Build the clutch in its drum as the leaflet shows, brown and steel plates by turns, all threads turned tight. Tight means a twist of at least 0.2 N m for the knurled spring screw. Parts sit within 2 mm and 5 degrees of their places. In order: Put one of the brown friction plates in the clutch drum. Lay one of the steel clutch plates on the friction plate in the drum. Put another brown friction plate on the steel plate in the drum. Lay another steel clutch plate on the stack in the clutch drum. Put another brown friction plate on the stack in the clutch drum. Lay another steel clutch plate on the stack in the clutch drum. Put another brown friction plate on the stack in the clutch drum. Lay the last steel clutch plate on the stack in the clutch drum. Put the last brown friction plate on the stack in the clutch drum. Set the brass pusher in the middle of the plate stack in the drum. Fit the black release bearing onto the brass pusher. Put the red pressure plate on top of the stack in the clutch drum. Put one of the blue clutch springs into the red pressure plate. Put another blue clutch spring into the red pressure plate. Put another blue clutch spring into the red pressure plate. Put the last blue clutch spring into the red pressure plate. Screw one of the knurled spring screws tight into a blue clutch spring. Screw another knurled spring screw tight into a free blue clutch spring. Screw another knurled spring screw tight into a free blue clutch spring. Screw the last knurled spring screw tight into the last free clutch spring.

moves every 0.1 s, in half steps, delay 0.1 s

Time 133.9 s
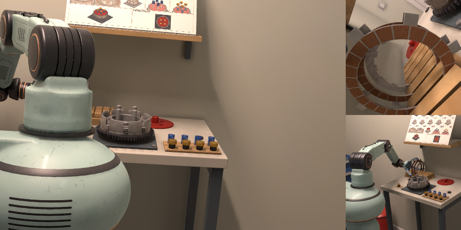C513 R422584645599506511494600500142t500415645i576544644m425543644e396526582

Rt500514504i482489506m519489506
Rt500512504i485491506m516491506
Rt500496499i506503499m493504498
Rt500496499
Rt500496499i511506496m490503497
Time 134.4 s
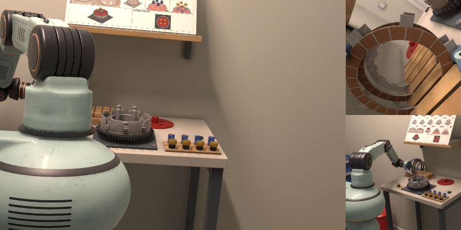C513 R422584645599506511494600500141t500419647i566539648m433540648e396526582

Rt500501500i503502498m496500498
Ri498499500m500499500
Rt500507501i488493501m512493501
Ri490494501m511494501
Rt500505500i496498500m507497500
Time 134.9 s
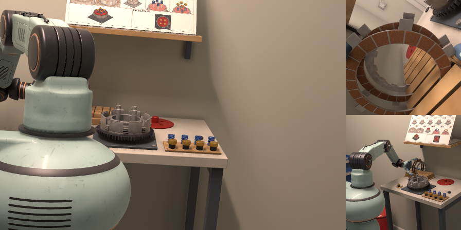C513 R422584645599506511494600500142t500420646i568540647m430540647e396526582

Rt500507503i498498502m504496503
Rt500514504i490493504m513489505
Rt500520505i480487504m522483506
Ri484489503m522483505
Rt500522503i485490501m523481503
Rt500521503i486490501m522481503
Rm521480503
hold
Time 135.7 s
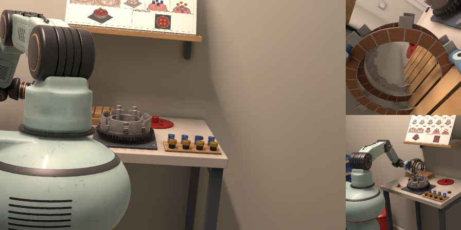C513 R422584645599506511494600500131t500423647i558534649m436538647e396526582

R500496500
R500488500m520479504
R499474498500502500500
R500460496t499521504i487489502m520477503
R503452481
R503454462
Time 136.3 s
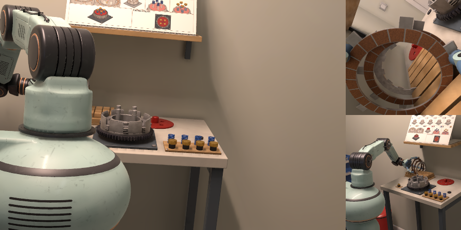C513 R422579645599506511494600500131t500423647i558535649m435538647e396521582

R504460444500500504500t499521504i489490502m520477503
R502464431500500511500
R500466421501502522500
R498468416501504537500t499522504i490490502m520476503
R505470412502506549500
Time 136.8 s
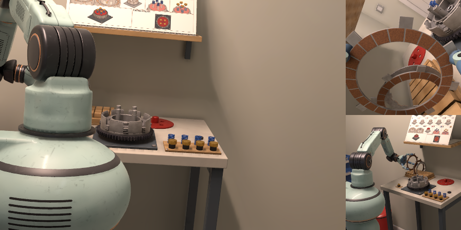C513 R423569629598514512486599500131t500422646i558534649m435537647e396497575

R517474416505508555500t499522504i491490502
R532478425503510556500t499522504
R549482432502512558500t499522504i492490501m519476503
R567492449503514556500t498522504
R581500462503514556500t498522504
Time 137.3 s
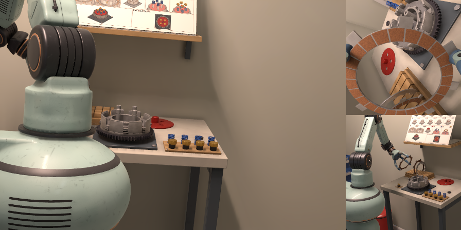C513 R427564609584553509446584504131t500422646i558534649m435537647e411462557

R593508474501514556500t498522504i493490501
R599512482500516555500t498522504
R599518487501516552500t498522504m520476503
R600522489502516554500t498522504
R595526493501516552500t498523504i494490502
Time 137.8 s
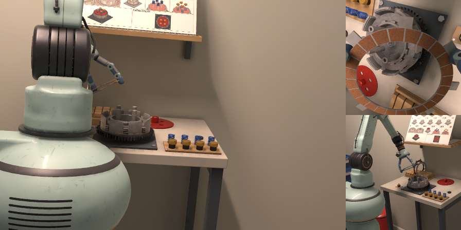C513 R453568600543590501411542517131t500422646i558534648m435537647e437447543

R588534496502516549500t498523504
R567534499503512542500t498523504
R542528501502508530500t498523504i494490501m519477503
R521516502500504515500t498523504
R504506500501500506500t498523504
